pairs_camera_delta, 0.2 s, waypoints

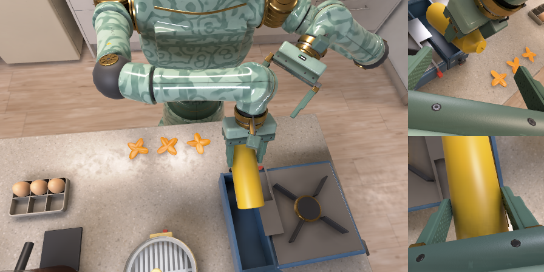R 101 58 634, 2 76 65, -99 12 -12, 65. L 166 -89 613, -57 80 19, -77 -60 23, 110. Camera 772, 4 -45 -89

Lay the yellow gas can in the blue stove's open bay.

R: position x=-3 y=+14 z=+8 rotation rx=+7.3 ry=-0.8 rz=+1.1 grip=-10 | L: position x=+0 y=+0 z=+0
